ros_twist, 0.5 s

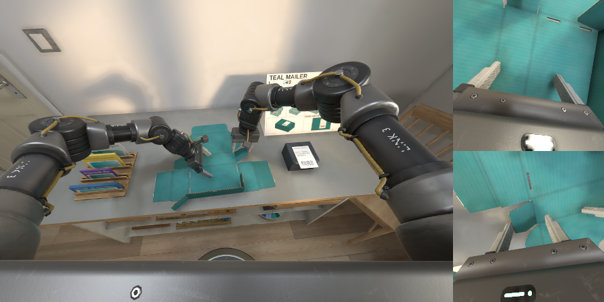R 594 -67 61, -1 11 -99, -12 99 11, 66. L 539 82 18, 6 -53 -85, -99 -12 0, 110. Base. Head 0 53. Camera 122 -1 664, 61 0 -79, 0 -100 0

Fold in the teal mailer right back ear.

right_twist: {linear: {x: -0.008, y: 0.066, z: 0.025}, angular: {x: 0.21, y: 0.03, z: 0.00}}
right_gripper: {position: 0.066}
left_twist: {linear: {x: 0.000, y: 0.000, z: 0.000}, angular: {x: 0.00, y: 0.00, z: 0.00}}
left_gripper: {position: 0.110}
cmd_vel: {linear: {x: 0.000, y: 0.000}, angular: {z: 0.000}}
head: {pan: 0.00, tilt: 0.00}
